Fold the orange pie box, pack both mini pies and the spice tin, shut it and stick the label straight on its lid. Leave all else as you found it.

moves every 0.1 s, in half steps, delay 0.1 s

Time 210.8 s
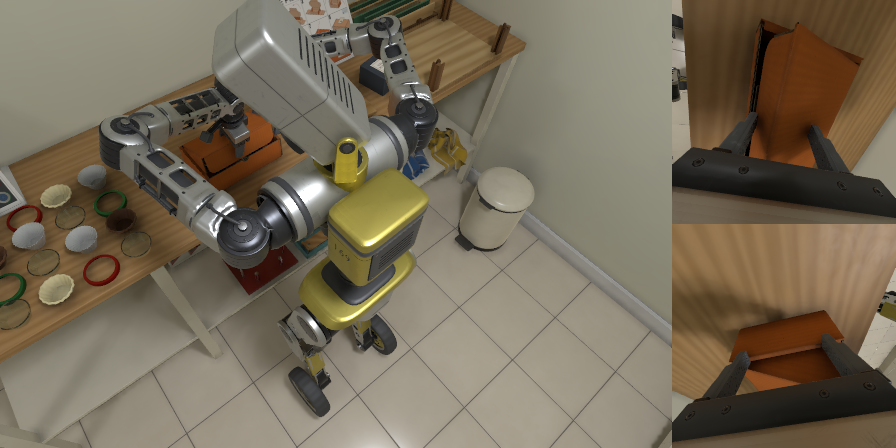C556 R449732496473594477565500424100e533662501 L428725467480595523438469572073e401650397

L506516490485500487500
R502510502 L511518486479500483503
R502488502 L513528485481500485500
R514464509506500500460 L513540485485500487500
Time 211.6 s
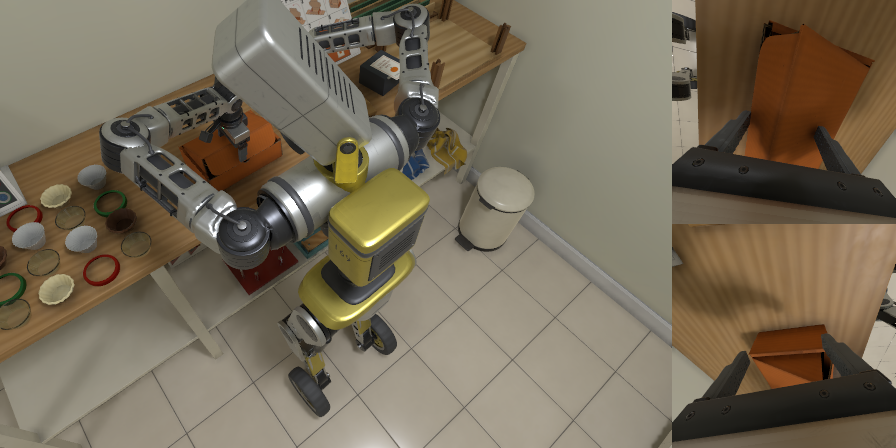C556 R466720505464593506560528425080e556653500 L429726466484597520436475573089e401652397

R618488559555522516460e648522460
R458512488482494495470e454496510 L496504506498500498500
R403518464 L498504504
hold
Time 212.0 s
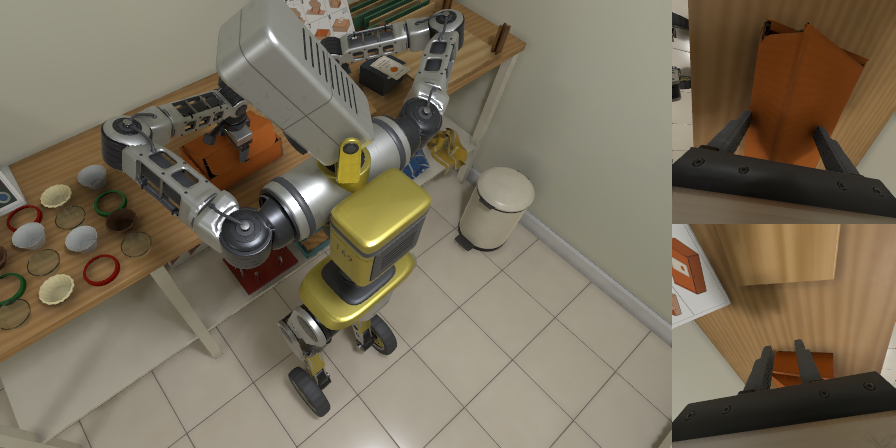C556 R469721507462592511557532425030e560653499 L429726467481595523437470572087e401651397

hold
L504504496494500496500
hold
R492502500498498498540 L500506500498500498490
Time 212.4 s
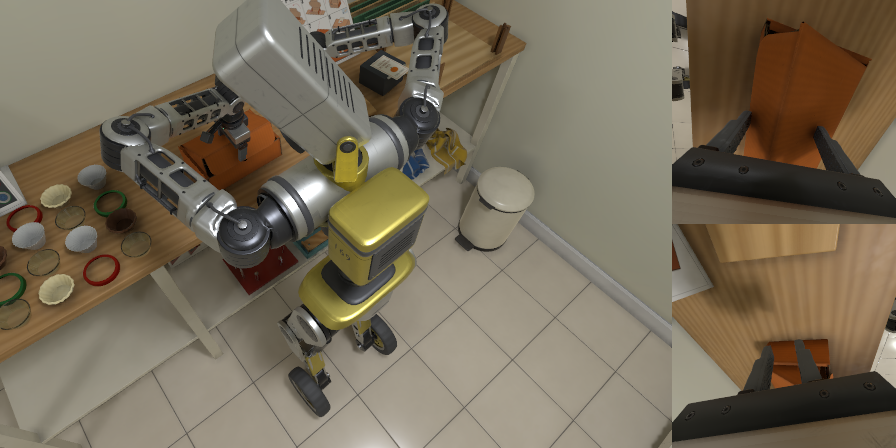C556 R468721506463592509558531425030e559653499 L429726467483596521437473572087e401651397

R474504491486494493540 L500506498498500498490
R451508480474490489540 L502506498496500498490
R437518471468490489537 L500508498496498498490
R435526467470494489500 L500510498498498498490
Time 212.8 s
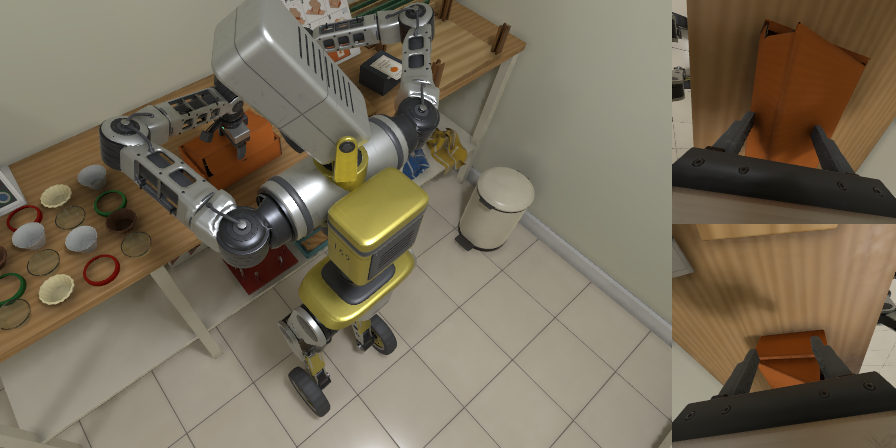C556 R459722502469595491564514425100e546654501 L429725467483596521437473572078e401651397

R443528470476496491500 L500512498498500498490
R453528474482498493500 L498510498498500498504
R473532487490500498500e464514496 L496506498494500496500
R492534498 L494500496490500496494
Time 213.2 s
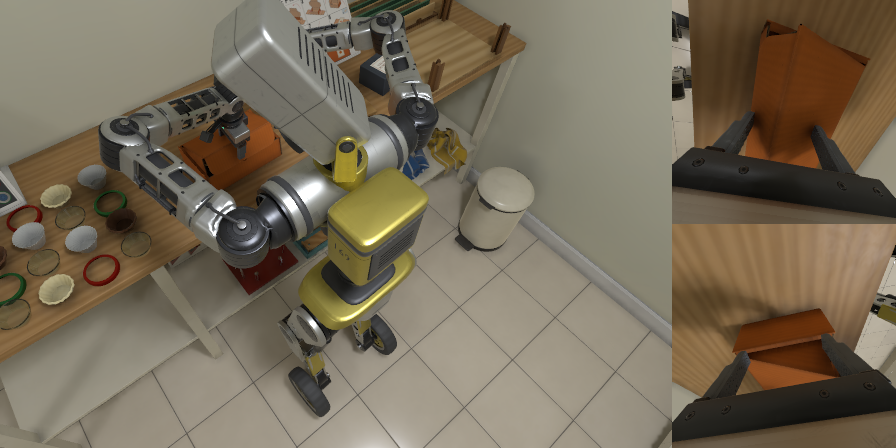C556 R449728497474594478566500425100e534659501 L429725466483596520437474573081e401651397

R500528502 L494492500492500496500
R502524500 L496492504496500496493
R500516500 L494496506500500500500
L492502508504500504500
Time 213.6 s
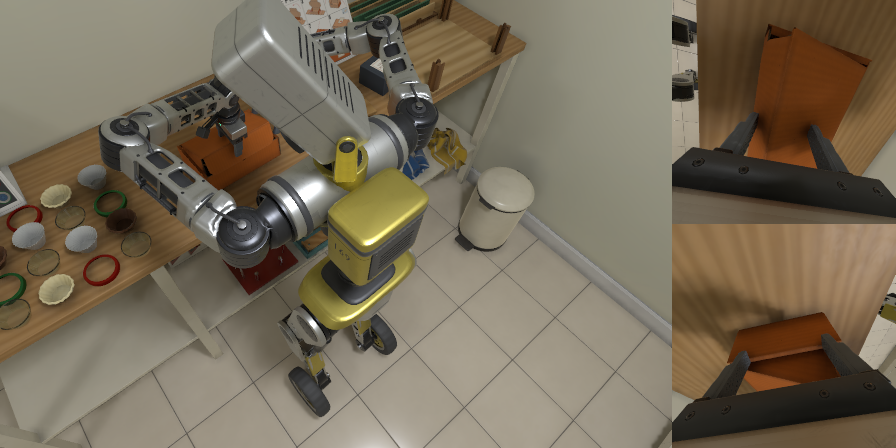C556 R449732497473594477566500425100e532661501 L428724466486598516436479574069e401651397

L494504508506500506500
L496508506506498504500
L496512504508498506500
L498514504508500506500
